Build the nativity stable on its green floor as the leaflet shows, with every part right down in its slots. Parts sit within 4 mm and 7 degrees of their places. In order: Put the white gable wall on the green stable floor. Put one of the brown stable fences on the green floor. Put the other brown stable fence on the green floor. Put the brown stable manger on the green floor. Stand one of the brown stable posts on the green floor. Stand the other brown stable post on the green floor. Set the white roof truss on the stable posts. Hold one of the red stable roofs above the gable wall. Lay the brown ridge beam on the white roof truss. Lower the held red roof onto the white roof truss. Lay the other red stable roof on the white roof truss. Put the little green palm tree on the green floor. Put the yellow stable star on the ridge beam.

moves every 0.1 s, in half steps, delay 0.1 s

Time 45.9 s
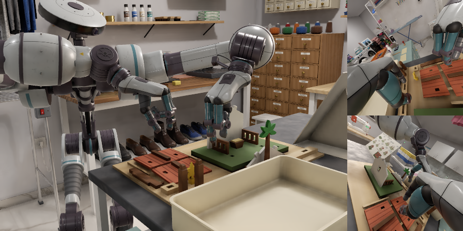C514 R494567491526596492591473469006t521539654i523577655m509554593e345511468 L530568465496600497549505587020t521470653i523414655m509445593e577518597

L482494466498458499500
L481494464497458497500
L482496466500458497500e488468471
L482496466500458497500e486470464
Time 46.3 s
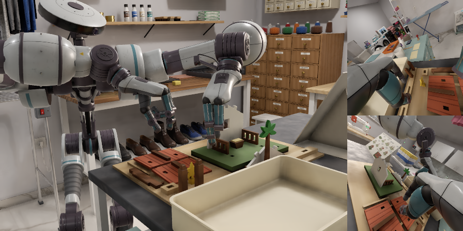C514 R494567491526596493591473469006t521539654i523577655m509554593e345511468 L526567458497600495522505597020t521470653i523414655m509445593e575511592

L484496464500456497500
L481496464500458497500
L481496464500458497500
L482496466498458499500
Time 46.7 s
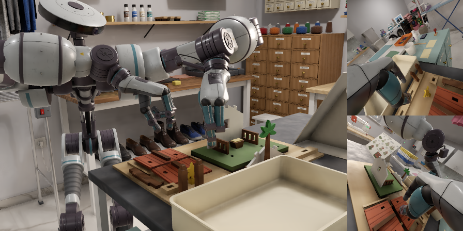C514 R494567491526596493591473469006t521539654i523577655m509554593e345511468 L523566451499600496493504600020t521470653i523414655m509445593e571504583

L482496466500458497500
L482498466500458497500
L481500464500458497500
L484502464501458498500e462470434
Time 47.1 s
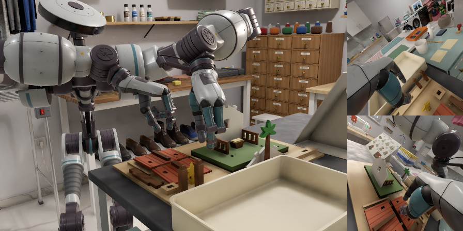C514 R494567491526596492591473469006t521539654i523577655m509554593e345511468 L519565445500600496465504593020t521470653i523414655m509445593e564496572

L484502464501458498500e460474433
L485506468501462498500
L489508477500470497500
L492510488500478497500
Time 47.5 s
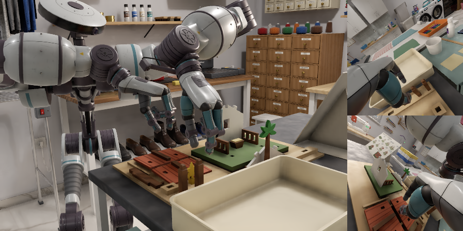C514 R494567491526596493591473468006t521539654i523577655m509554593e345511468 L516566438501600497441503580020t521470653i523414655m509445593e557492560

L497506495
L498504499500496500500
hold
L500500500
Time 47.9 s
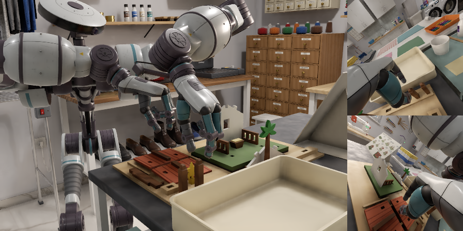C514 R494567491526596492591473469006t521539654i523577655m509554593e345511468 L516567437502600497435504576020t521470653i523414655m509445593e556491557

hold
L498506499
L497522500500502500500
L497536500t500498501i500504500
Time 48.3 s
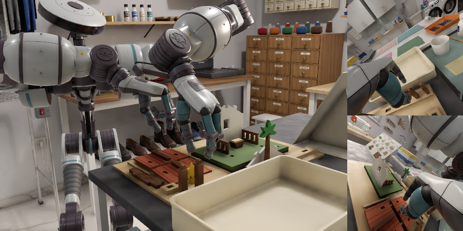C514 R494567491526596492591473469006t521539654i523577655m509554593e345511468 L515569437502600497435504576020t521470653i523414655m509445593e555491557

L498542499500502500500t500496501i500505500
L500540497500502500500i500505500
L500532497t500495500i501506500
L500520500t500494500i501505500
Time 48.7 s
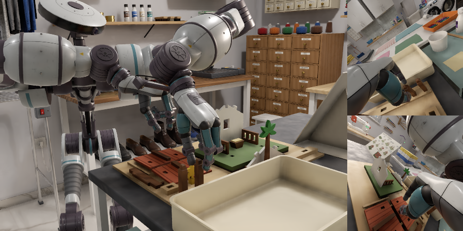C514 R494567491526596493591473468006t521539654i523577655m509554593e345511468 L515577436502600497436504577014t521466654i523419655m509445593e556494555

Lt500494500i501506500
Lt500495500i500505500
L500500500t500494500i500505500
Lt500494500i501505500
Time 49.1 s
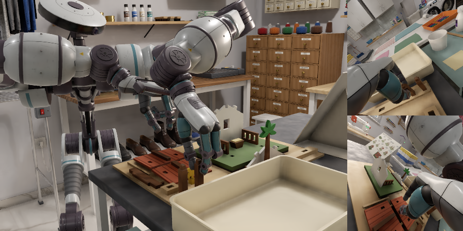C514 R494567491526596492591473469006t521539654i523577655m509554593e345511468 L515578436502600497436504577004t521460654i524425655m509445593e556494555

Lt500498499i500502499
Lt501494498i501507498m500500499
Lt501489496i502512496m500501496
Lt501485495i502514495
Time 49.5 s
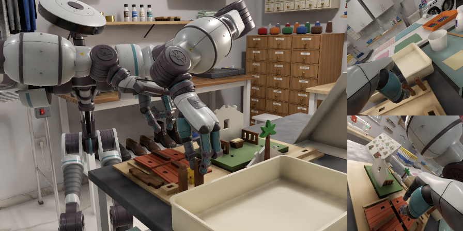C514 R494567491526596493591473469006t521539654i523577655m509554593e345511468 L515578436502600497436504577002t521459653i524427655m509445592e556494555

Lm500500496
Li502514495m500500496
L500498500t502486496m500500496
L500488500m500500496
